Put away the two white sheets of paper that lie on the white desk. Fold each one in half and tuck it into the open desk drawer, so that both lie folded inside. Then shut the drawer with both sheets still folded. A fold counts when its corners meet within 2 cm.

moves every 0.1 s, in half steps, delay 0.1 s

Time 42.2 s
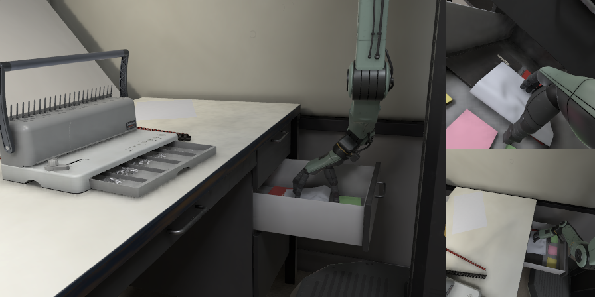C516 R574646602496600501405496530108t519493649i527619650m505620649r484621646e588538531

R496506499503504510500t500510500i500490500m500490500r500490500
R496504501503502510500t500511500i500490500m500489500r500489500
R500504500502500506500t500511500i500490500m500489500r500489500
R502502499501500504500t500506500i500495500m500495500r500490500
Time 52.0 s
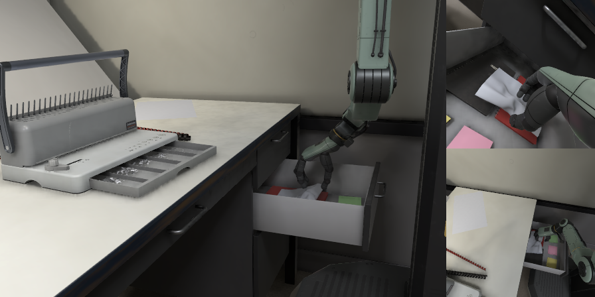C516 R573633600500600501407500537045t519524649i527587650m505588650r484587645e585538519

Rt500503500i500498500m500498500
Rt500507499i500497500m500497500
Rt500501500i500501500m500499500
R501500504t500497500i500503500m500502500r500502500
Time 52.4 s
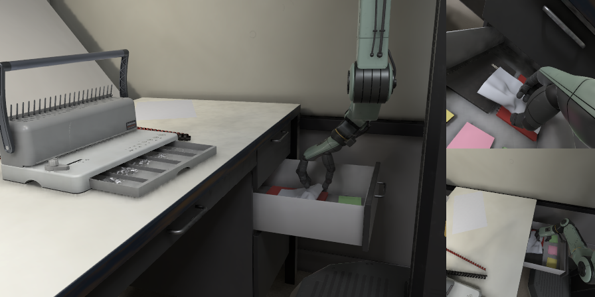C516 R573633600500600500407500536036t520530648i527584650m505586650r484587645e585538519

R509502520502498499500t500491501i500508500m500506500r500505500
R516502537506496498500t500490500i500509500m500509500r500508500
R521502550507496496500
R520504554506496494500
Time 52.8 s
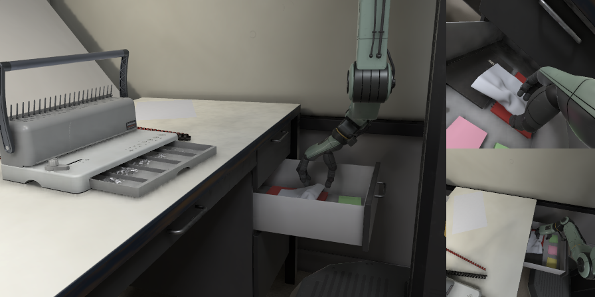C516 R576633608502600504406500534056t519519649i527594650m505594650r484594645e587538525

R516508556504498492500
R510516551499500492500
R502528533497500490500
R498536513498500488500
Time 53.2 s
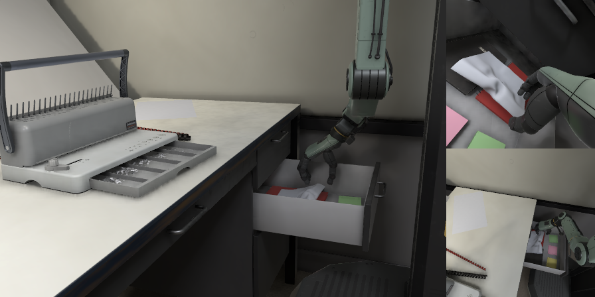C516 R579637618508600504406506533058t519518648i527595650m505595650r484595645e589538536

R497534503499500490500
R498526501
R499522498
R499520498500502500500
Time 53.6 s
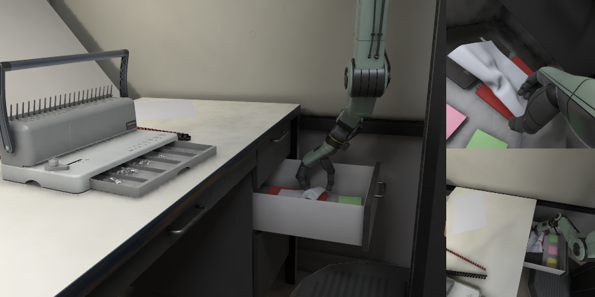C516 R579644618513599503406511533058t519518648i527595650m505595650r484595645e589538540

R500512500
hold
hold
hold
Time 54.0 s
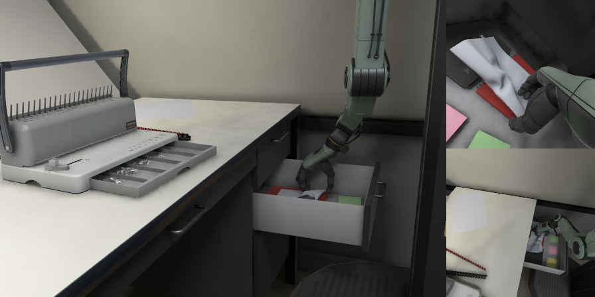C516 R579645618513599503407511534058t519518648i527594650m505595650r484595645e590538540

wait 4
Ri500501500
R500500500
R500494500499500498500
R500492500t500504500i500497500m500497500r500497500
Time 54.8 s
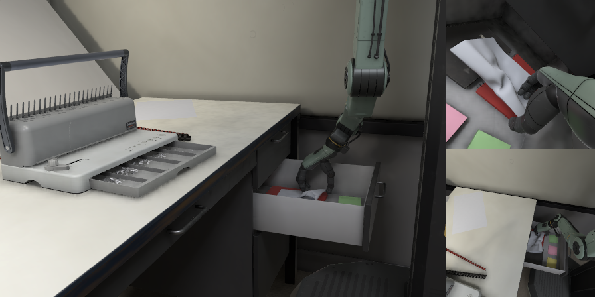C516 R579645618513599503407511534058t519518648i527595650m505595650r484595645e589538540

R502494499501500502500t500507500i500493500m500494500r500494500
R506498500502500506500t500510500i500490500m500491500r500491500
R508502499502498508500t500511500i500489500m500489500r500489500
R508504498502498508500t500510500i500490500m500489500r500490500
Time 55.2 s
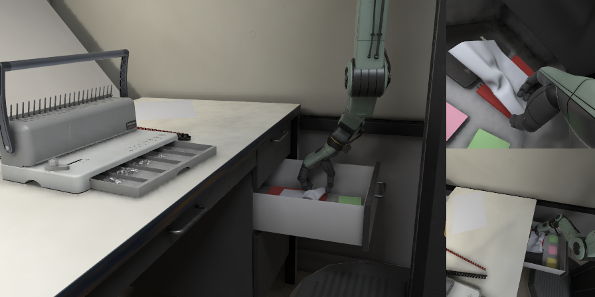C516 R580644618509599504406508534040t519527648i527586650m505586650r484586646e590538540

R510504497503500510500t500501500i500499500m500499500r500495500
R510504497504500511500t501505499i500496499m500499499r500495500
R508502498504500511500t501507499i500495499m500498499r500495500
R508502498503500510500
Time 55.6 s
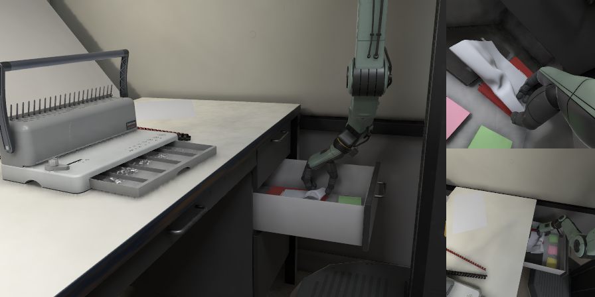C516 R581645618501600507406499533029t520533648i527580649m505582649r484578646e591538542

R508502498502498508500
R510502497502498508500t500503499i500498500m500498500r500498500
R508502498502500508500t500503499i500498500m500498500r500498500
R506502498502500506500i500498500
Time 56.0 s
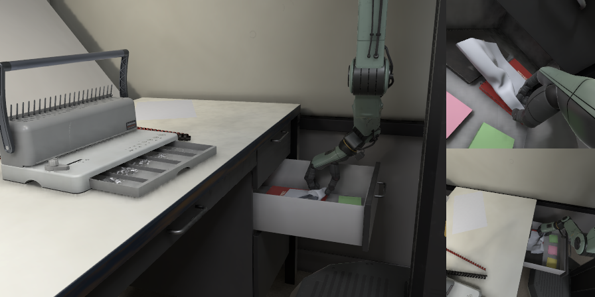C516 R583645617495599509406492533020t520538647i527576649m506578649r484575646e593537544

Ri500498500r500498500
R502500499m500499500
Rt499499501i500499500
Rt499498501r500499500
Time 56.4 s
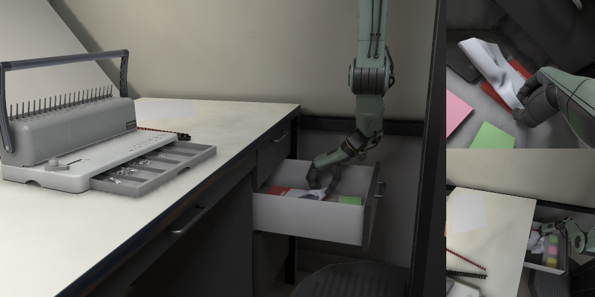C516 R583645617494599509406491532018t520539647i527575649m506577649r484573646e593537544

Rm500500501
Rr500499500
Rt500499500r500499500
Rr500499500
hold
Rt500499501i500501501
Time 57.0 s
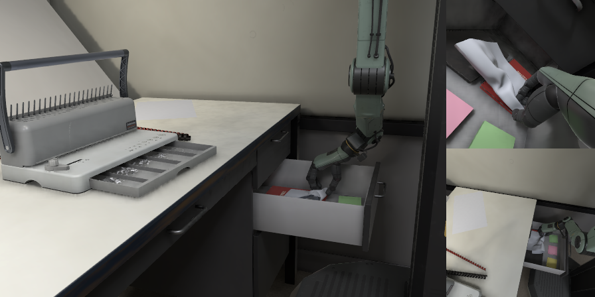C516 R583645617494599509406491532021t519536648i527576650m506577650r484572645e593537544

Rm500499500
Rt500503500i500498500m500498500
R504502499t501509498i500494498m500496499r500498500
R506502498t500502500i500497500m500498500
R506500498t500503500i500496500m500496500r500495500
R505500496t500502501m500496501r500495500
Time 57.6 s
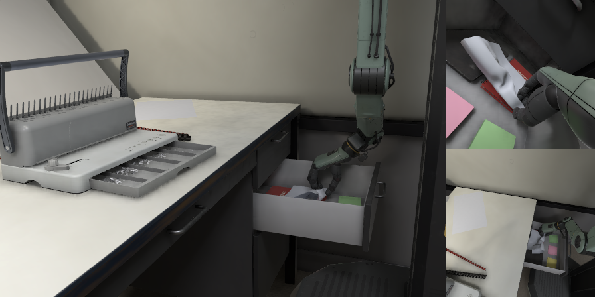C516 R584646617494599509406491532014t520539648i527573650m506574650r484570646e594537544

R505502496t500504500i500495500m500495500r500495500
R506502498t500504500i500495500m500495500r500495500
Rt500505500i500495500m500494500r500495500
R504500499t500506500i500493500r500494500
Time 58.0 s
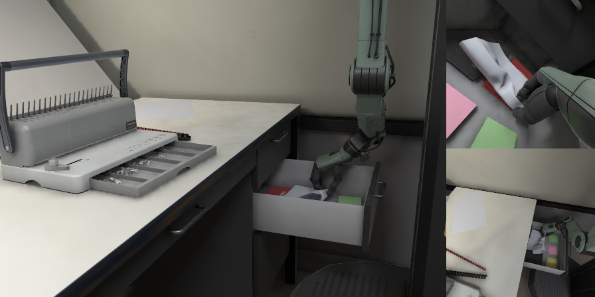C516 R585646616494599509406491533008t519541649i527569651m506568650r484563646e594537544

R506500498501500502500t500507499i500492499m500495499
Rt501508499i500491499m500494500
Rt501504499i500495499
Rm500495500
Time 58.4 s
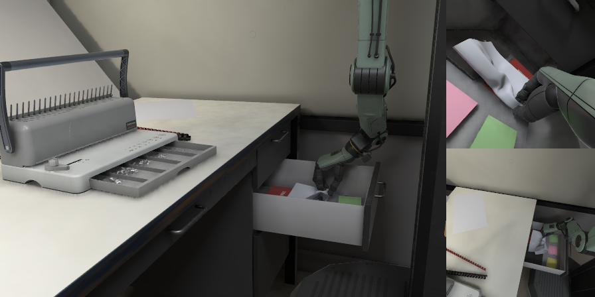C516 R586646616493599510406490533002t519543650i528566652m505562650r484559646e594537544

Rt501510498i499492498m500499499
Rt502515496i499492497m500498498
Rt502518495i499490497
hold
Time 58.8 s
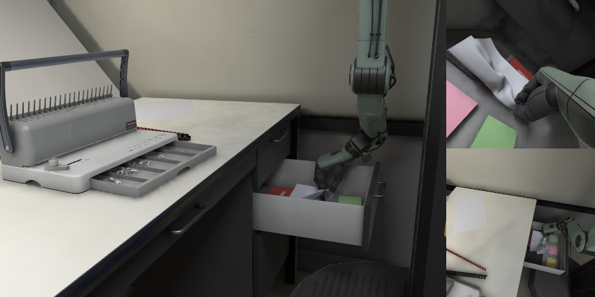C516 R586646616493599510406490533000t518544650i527563651m505560650r484558646e594537544

hold
hold
hold
hold
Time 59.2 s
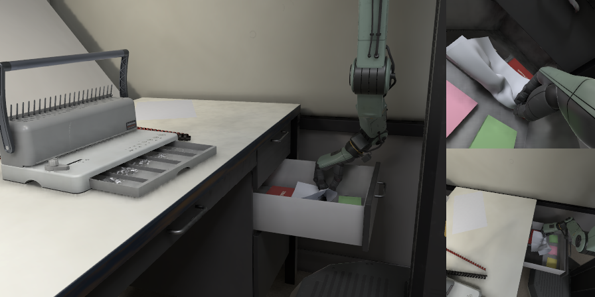C516 R586646616493599510406490533000t518544650i527563651m505560650r484558646e594537545

hold
hold
hold
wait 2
R492498502
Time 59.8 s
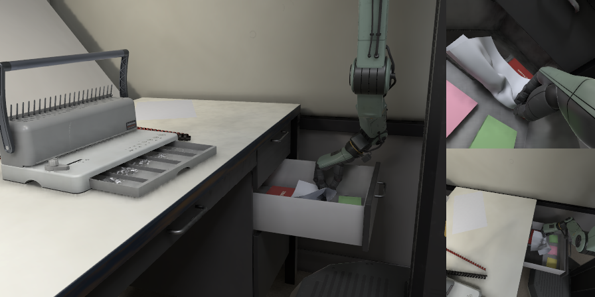C516 R586646616493599510406490532000t518545650i527563651m505561650r484558646e594537545

R485496505
R483498506
R483498506
R487500504
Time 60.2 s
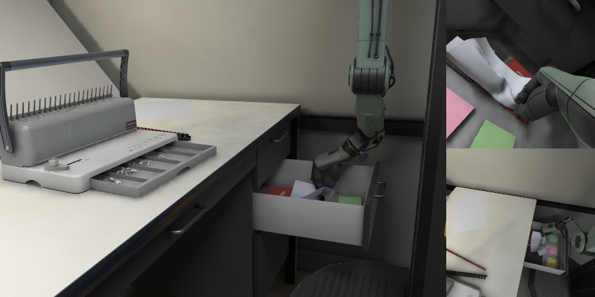C516 R583645617493599509406490532000t518545650i527562651m505561650r484558646e593537544

R490502503i500491497
Rt502507498i500498499m500504500r499507501
Rt501493499i500512501m500516501r500516501
Rt501483499i500522500m500521500r499529502
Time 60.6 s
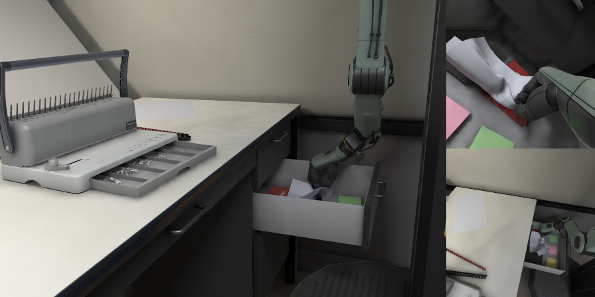C516 R581645618493599510406490533000t519545649i528562651m505563650r483562646e593537544

R500500500t501480500i500523499m500516500r501520499
Rt500486500m500512499
Rt500495500r501503498
Ri500501500
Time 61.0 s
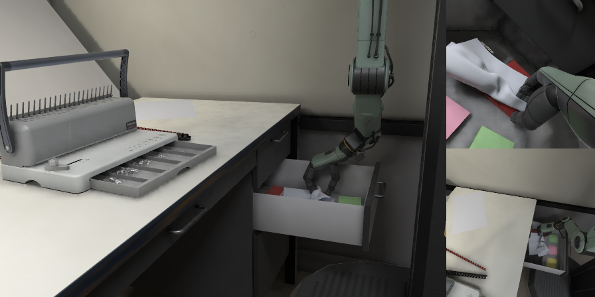C516 R581645618493599510406490532039t519527649i527585650m505584650r484585646e593537544

hold
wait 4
R500498500
R500496500
R500490500
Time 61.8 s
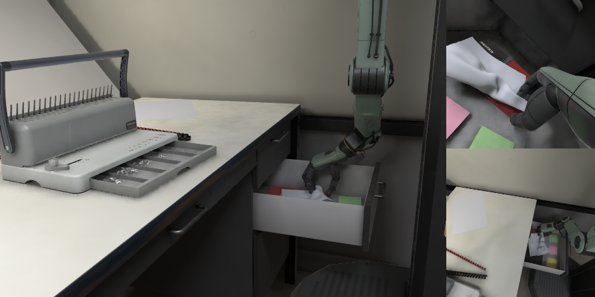C516 R581645618493599510406490532040t520526649i527585650m505586649r484586645e593537544

R500482500
R500472500
R502462499
R506456492496498499500
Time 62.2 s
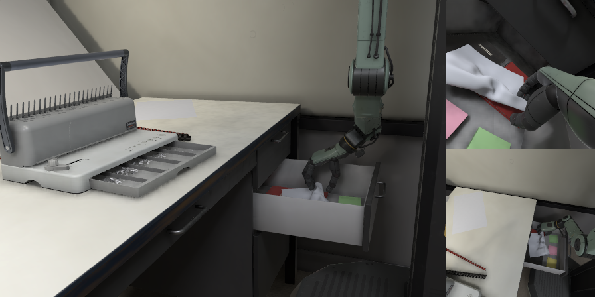C516 R581640618493599510406490532040t520526649i527585650m505586649r484586645e591538539

R513450487492496496500
R514450485490496495500
R514452485490498495500
R511466488492498496500
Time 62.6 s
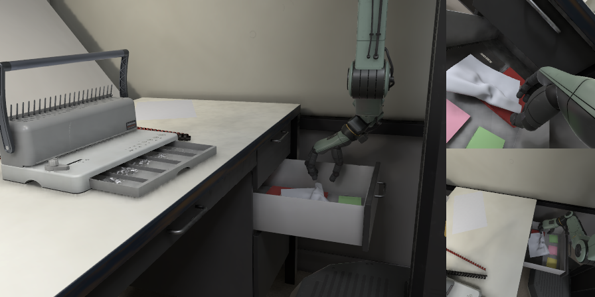C516 R584629615496600504405494531040t519526649i527585650m505586649r484586645e589538534

R506478494495498497500
hold
R500498500498500501500
hold
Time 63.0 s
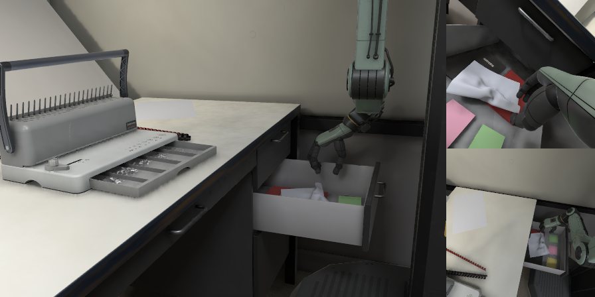C516 R585625613497600501405497530040t519526649i527585650m505586649r484586645e589538533

hold
R500498500
R500490500e500490500
R500474500e500474500
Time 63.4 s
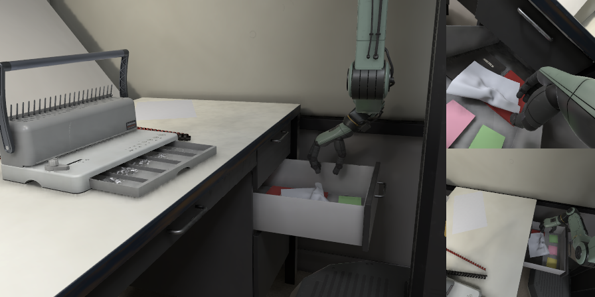C516 R585624613497600501405497530040t519526649i527585650m505586649r484586645e589538533

R502460499e500462500
R502454499e499458498
R500456500e500458500
R498464501e501458502
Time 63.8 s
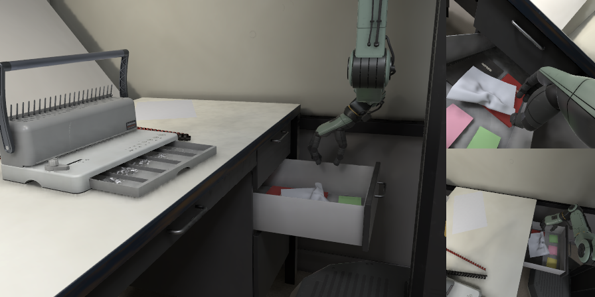C516 R585614613497600501405497530040t519526649i527585650m505586649r484586645e589529533

R500480500e501472504
hold
R500500500
hold
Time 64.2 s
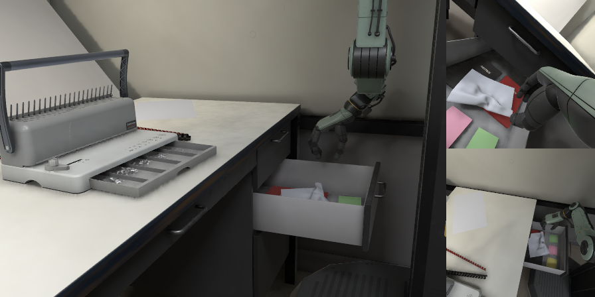C516 R585612613497600501405497530040t519526649i527585650m505586649r484586645e589525533

hold
R499500496
R496508480500496500500t500497500i500504500m500503500r500503500
R491514459501490502500t500493500i500507500m500506500r500507500
R486520439501486502500t500492500i500508500m500507501r500508500
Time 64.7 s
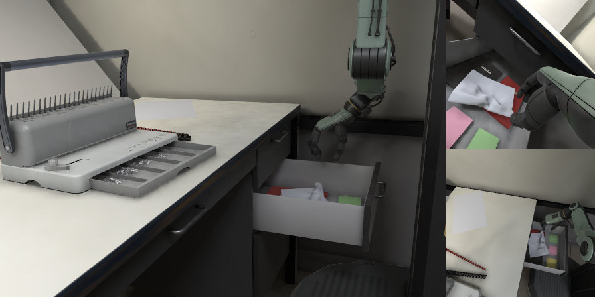C516 R584613610497600501404496528043t519525649i527587650m505588649r484588645e588525531

R485524429501484502500m500505500
R484528425501482504500
R484528425499482504500
R488534430500486506500
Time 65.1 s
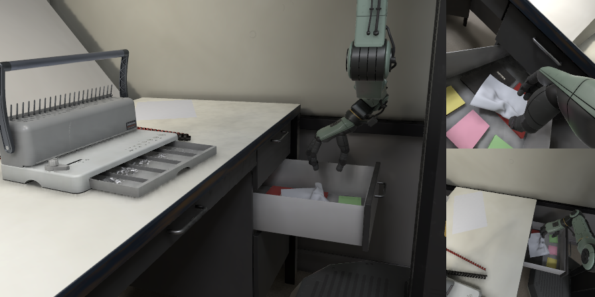C516 R581618595494600502401494515056t519519649i528594650m505594650r484594645e585525523

R490540438501488508500
R496546449500490513500
R500550460499494515500
R501550479501496515500
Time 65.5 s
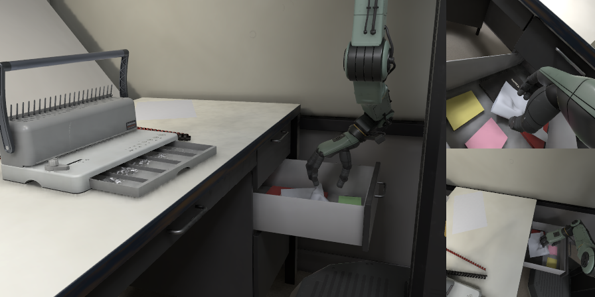C516 R579628582485599501401485507056t519518649i528594650m505594650r484595645e585525525

R501546491500498513500
R494536500499502511500
R485526505500504506500
R476514510501504502500
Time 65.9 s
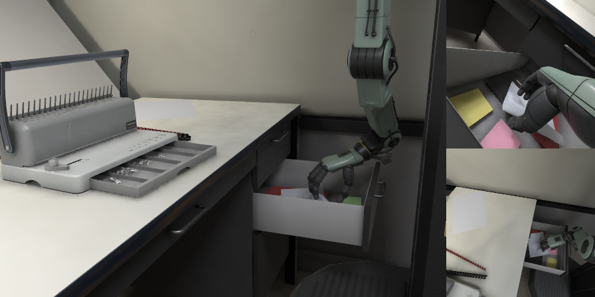C516 R577637580475597502403475507056t519518649i528594650m505594650r484595645e591525534

R471504514500506500500
R466500513500506500500
R465500514500506500500
R469500514500506500500
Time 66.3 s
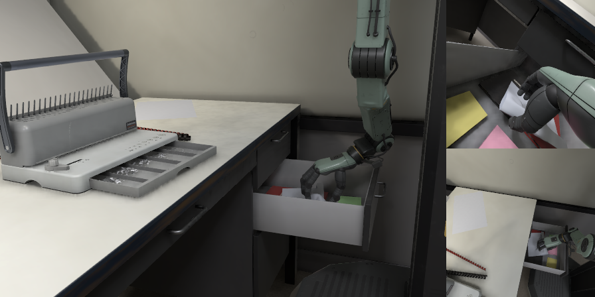C516 R571639583476597502404475511056t519518649i528594650m505594650r484595645e590525533

R473498513502506499500
R484498508
R494498502500502500500
hold
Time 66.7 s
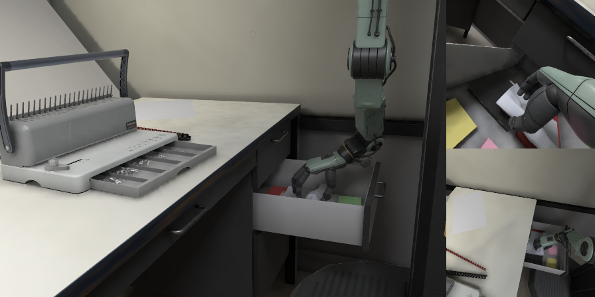C516 R566638585476597503404476514056t519518649i528594650m505594650r484595645e589525532

hold
hold
R503500497500506500500t500499500m500501500
R504500494499514498500i500501500r500501500
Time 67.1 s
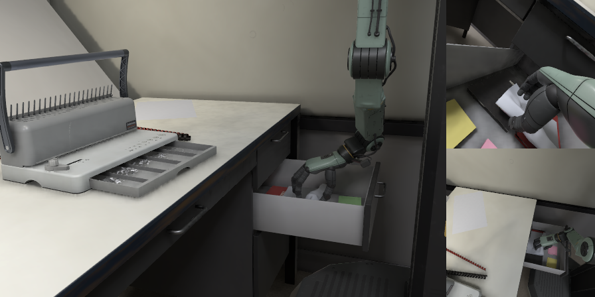C516 R566638585476597504404476516056t519518649i528594650m505594650r484595645e588525531

R506498492501520496500
R506498487501522496500
R496502474498514494500
R486504469496504489500
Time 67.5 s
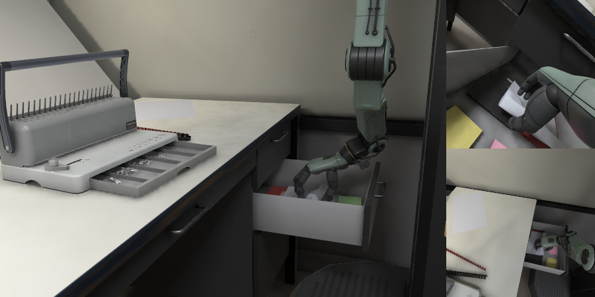C516 R567638582480598506407479529058t519518649i528595650m505595650r484595645e584525522

R485510480495500478500
R490514495493500473500
R492514501491500473500
R492514502492500475500
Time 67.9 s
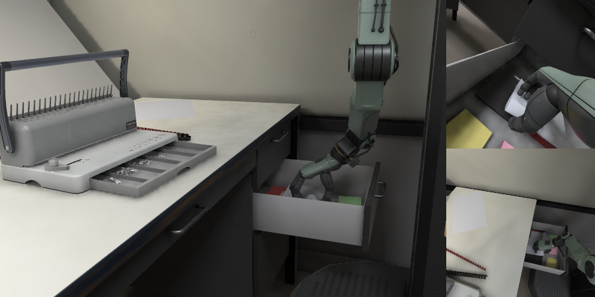C516 R565641579499600500405499530058t519518649i528595650m505595650r484595645e585524515

R495514504496500480500
R498512501498500488500
R498510501498500492500
R498510501498500492500
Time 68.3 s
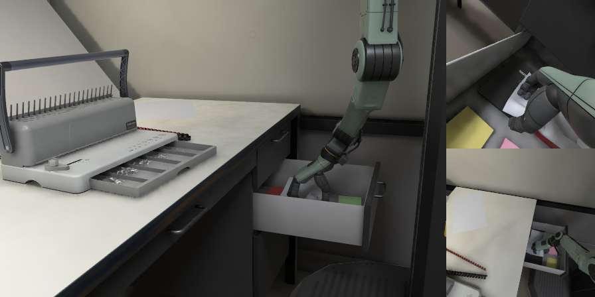C516 R565644579511599496405511529058t519518649i528595650m505595650r484595645e587524515

R498506501
hold
R500500500500500500500
hold
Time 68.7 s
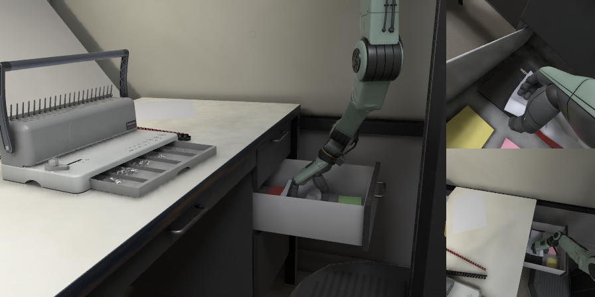C516 R565645579513599496405514530058t519518649i528595650m505595650r484595645e588524516

hold
hold
hold
R499504498502500506500t500502500i500498500m500499500r500498500
R499506498504500511500t500506500i500494500m500495500r500495500
